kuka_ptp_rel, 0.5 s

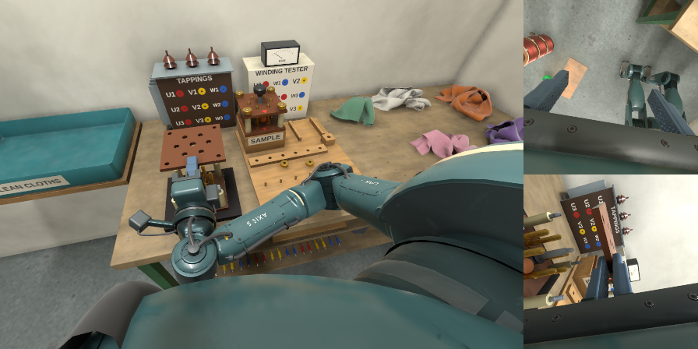R joints 48 20 -88 120 -44 -113 -9, 450 -75 188, 96 -29 -1, 1 0 100, 8. L joints 0 115 17 117 120 -93 32, 332 366 313, 0 0 -100, 0 -100 0, 110. Torso joints 386. Base. Head -30 48. Camera 98 -39 513, 58 -34 -74, -50 -87 0

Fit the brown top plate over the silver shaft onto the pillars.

R: PTP_REL {A1 -9.12, A2 -2.03, A3 3.11, A4 -6.07, A5 -7.84, A6 6.23, A7 0.54}
R: GRIP(0.3)
L: PTP_REL {A1 0.04, A2 -0.12, A3 -0.09, A4 -0.03, A5 -0.08, A6 -0.03, A7 -0.07}
